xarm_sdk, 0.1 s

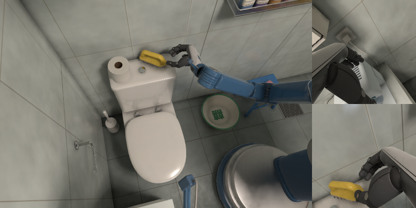R 541 -728 898, 67 -46 -59, -56 -83 0, 41, tips 22 36 176, 34 98 178, 9 98 178, -14 57 94, -30 55 85. L 833 -10 1252, 0 0 -100, -100 0 0, 136, tips 22 15 175, 30 -149 177, 6 -149 178, -18 -150 173, -40 -147 146. Camera 772 -90 1849, -9 -39 -92, -97 23 0
right.set_servo_cartesian([540.8, -727.8, 897.8, 179.7, -54.0, -34.1])
right.set_gripper_position(254)
right.move_thumb(21.7, 35.8, 176.2)
right.move_index(33.6, 97.9, 177.8)
right.move_middle(8.9, 97.8, 177.9)
right.move_ring(-13.9, 57.0, 94.1)
right.move_little(-29.9, 55.1, 84.9)
left.set_servo_cartesian([833.2, -9.7, 1251.8, 179.9, 0.1, -90.0])
left.set_gripper_position(850)
left.move_thumb(21.5, 15.5, 175.3)
left.move_index(29.9, -148.5, 177.0)
left.move_middle(5.7, -149.1, 177.9)
left.move_ring(-17.7, -149.9, 172.6)
left.move_little(-39.8, -147.1, 145.8)

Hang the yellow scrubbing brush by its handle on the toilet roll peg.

right.set_servo_cartesian([557.8, -739.6, 885.1, 179.7, -54.0, -34.1])
right.move_thumb(21.8, 35.6, 176.2)
right.move_middle(8.6, 97.9, 178.1)
right.move_little(-30.3, 54.9, 84.4)
left.set_servo_cartesian([833.5, -9.6, 1251.5, 180.0, 0.1, -90.0])
